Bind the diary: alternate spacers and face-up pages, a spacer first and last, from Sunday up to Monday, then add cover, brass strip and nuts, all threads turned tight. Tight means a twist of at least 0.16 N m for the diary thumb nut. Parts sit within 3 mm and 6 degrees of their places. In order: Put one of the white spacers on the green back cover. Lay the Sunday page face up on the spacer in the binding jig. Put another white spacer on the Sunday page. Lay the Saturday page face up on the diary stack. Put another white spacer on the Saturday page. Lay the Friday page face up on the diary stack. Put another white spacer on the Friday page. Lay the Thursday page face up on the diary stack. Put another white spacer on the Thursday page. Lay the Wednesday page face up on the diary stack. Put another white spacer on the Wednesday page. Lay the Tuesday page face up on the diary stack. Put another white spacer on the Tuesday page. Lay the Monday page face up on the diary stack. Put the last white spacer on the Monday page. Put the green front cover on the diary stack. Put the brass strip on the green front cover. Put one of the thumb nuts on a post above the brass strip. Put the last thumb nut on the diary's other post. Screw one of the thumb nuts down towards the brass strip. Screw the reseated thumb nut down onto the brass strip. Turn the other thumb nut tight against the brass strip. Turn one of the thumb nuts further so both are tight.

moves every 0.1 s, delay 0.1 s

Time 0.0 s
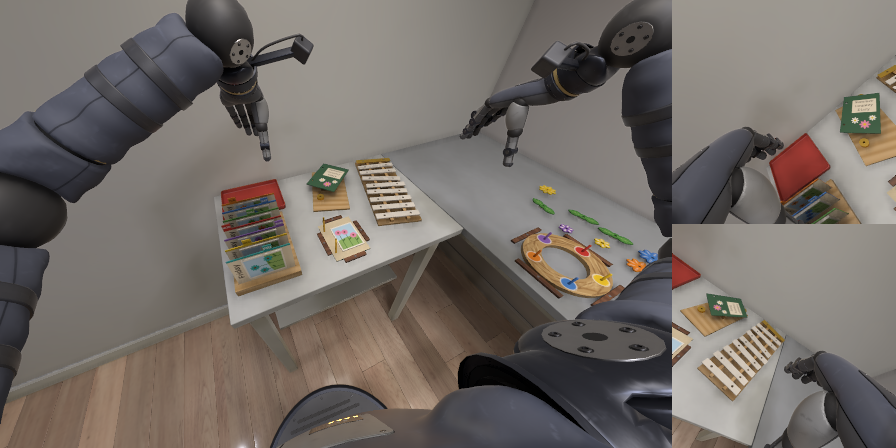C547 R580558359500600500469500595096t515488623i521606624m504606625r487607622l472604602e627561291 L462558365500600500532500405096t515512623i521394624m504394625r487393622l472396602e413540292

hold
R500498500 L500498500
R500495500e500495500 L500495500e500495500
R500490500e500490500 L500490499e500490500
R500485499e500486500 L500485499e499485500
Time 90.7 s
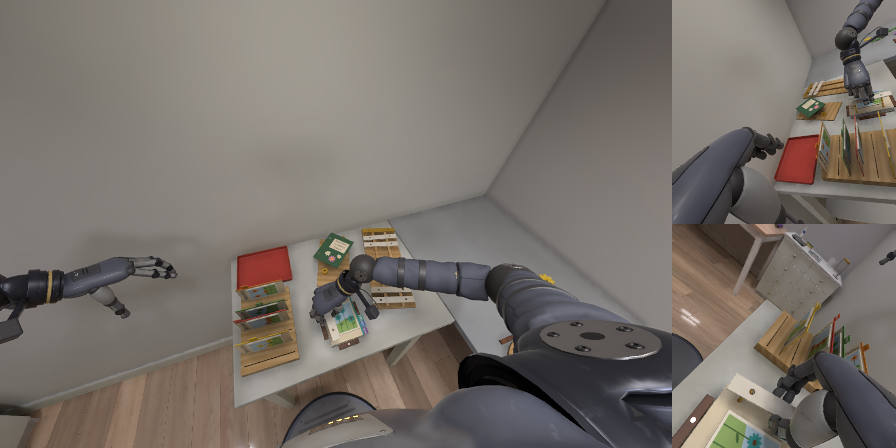C547 R495672314500600500405500468018t515529624i524562626m506563625r491541559l479540554e591605304 L393622309523597508436521426096t515512623i521394624m504394625r487393622l472396602e366568212

R500503501497503501500
R501504501497503500500
R500504501
R500504500
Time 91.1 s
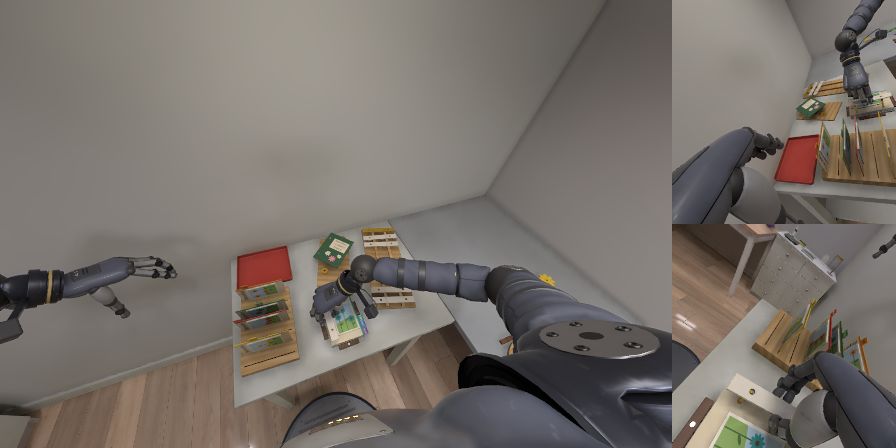C547 R495674315499600496404498473018t515529624i524562626m506563625r491541559l479540554e591605304 L393622309523597508436521426096t515512623i521394624m504394625r487393622l472396602e366568212

hold
hold
R500500500
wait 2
R500508500
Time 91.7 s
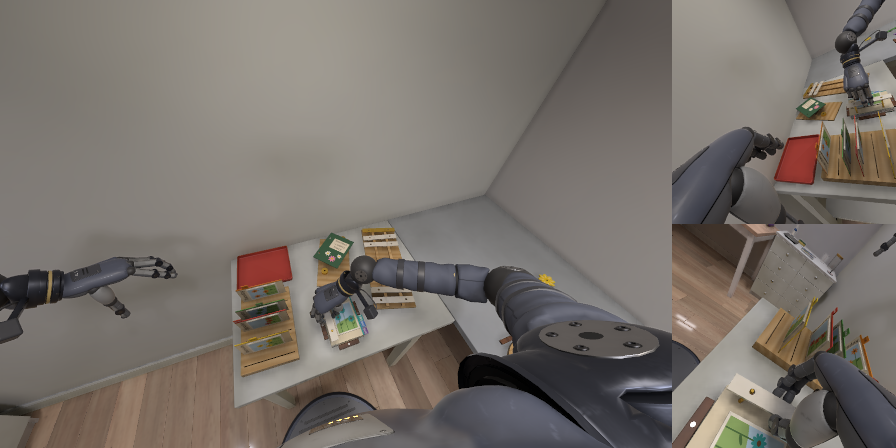C547 R495675315499600496404498473018t515529624i524562626m506563625r491541559l479540554e591606303 L393622309523597508436521426096t515512623i521394624m504394625r487393622l472396602e366568212

R500516500
R499519499
R500516500t501504499i500497499r499501499l500501499
R500509500t500501500i500499500m500499500r500501500l500500499
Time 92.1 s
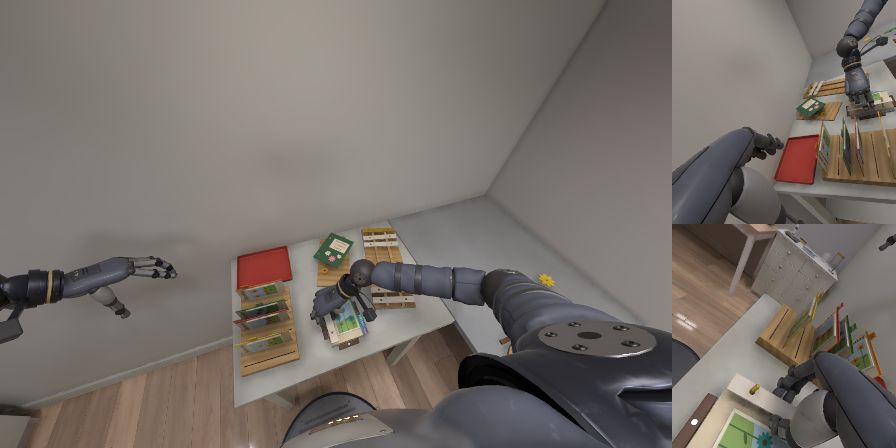C547 R495680315499600496404498473018t515529624i524562626m506563625r491541559l479540554e589608302 L393622309523597508436521426096t515512623i521394624m504394625r487393622l472396602e366568212

R500503500t500499500i500501500m500501500r500499500l500499500
Rt500498500i500502500m500502500r500499500l500499501
Rt500497500i500504500m500504500
Rt500496500i500504500m500504500
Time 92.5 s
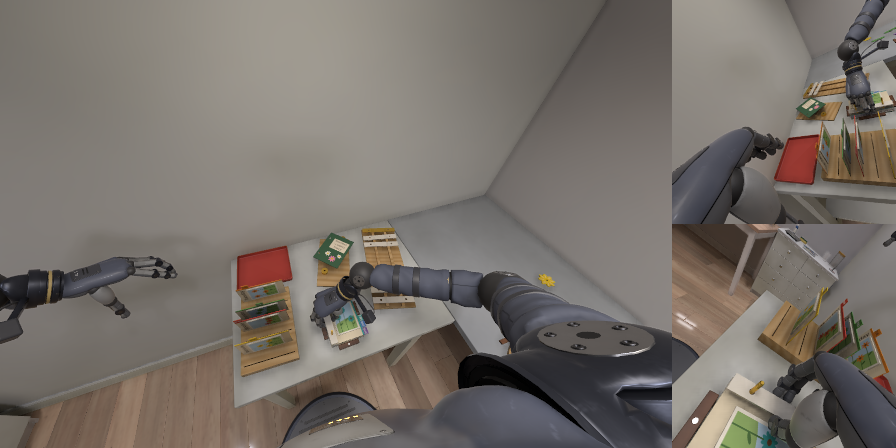C547 R495682315499600496404498473020t515528624i524563626m506564625r490540559l479540554e588609302 L393622309523597508436521426096t515512623i521394624m504394625r487393622l472396602e366568212

Rt500495500
Rm500501500
Rt500496501
hold
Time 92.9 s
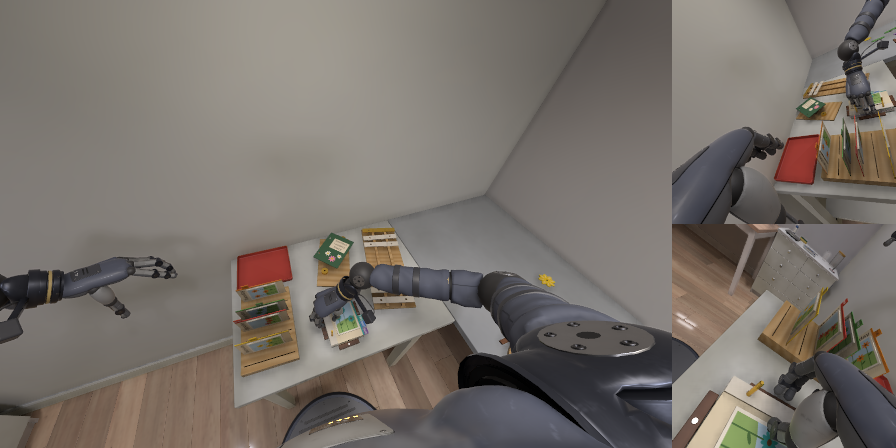C547 R495682315499600496404498473027t515525624i524567626m506568625r490540559l478540554e588609302 L393622309523597508436521426096t515512623i521394624m504394625r487393622l472396602e366568212

Rt500497501
hold
Rt500496500
R501499500t500503500i500494499m500496500r500500507l501499505
R501492500t500505500
R500482500500501501500i500495500m500496500
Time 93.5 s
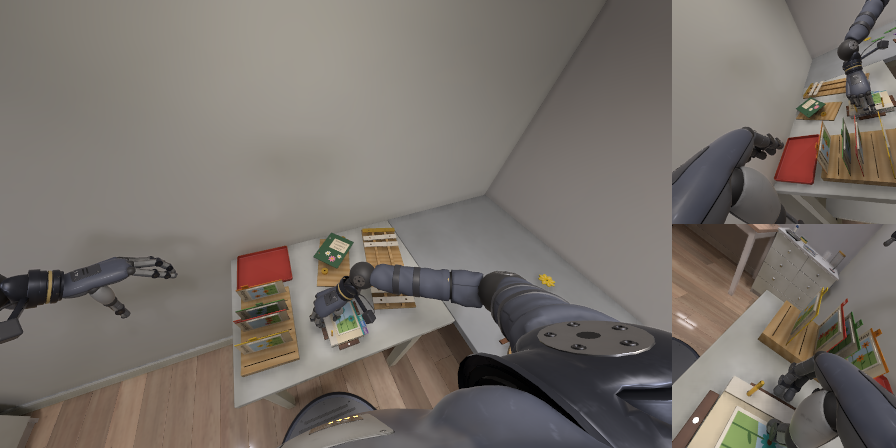C547 R495682315499600496404498473024t515525624i524564625m506566625r490540563l479539557e589609302 L393622309523597508436521426096t515512623i521394624m504394625r487393622l472396602e366568212

R496468500500504501500t500505500m500496500
R493460500500508500500t500504500
R486464501500515500500i500498500m500499500
R480473502500521500500t501505499i499497499m500498499r500500497l500501498
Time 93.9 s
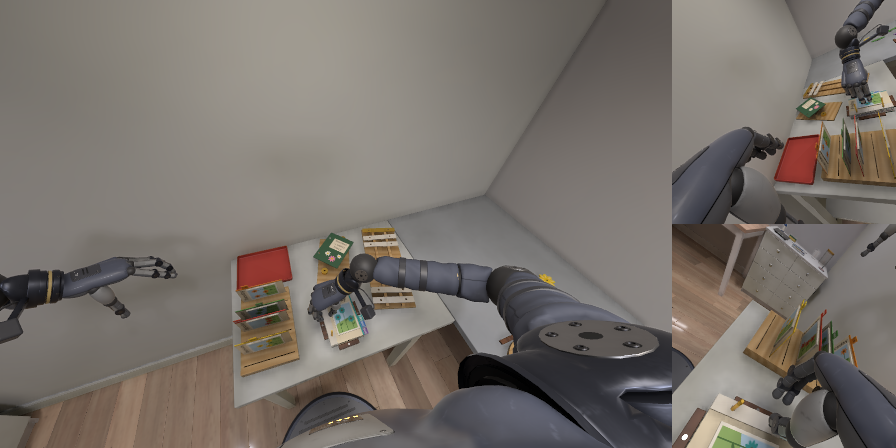C547 R493668315498600496402497481014t515531624i524561626m506561625r490540566l479539559e592605303 L393622309523597508436521426096t515512623i521394624m504394625r487393622l472396602e366568212

R476479502501524501500t500501500i500500499m500499500r499500500l500501500
R476480503501525501500i500501500r500500501l500500501
R476481502501525501500
R475482503501525501500
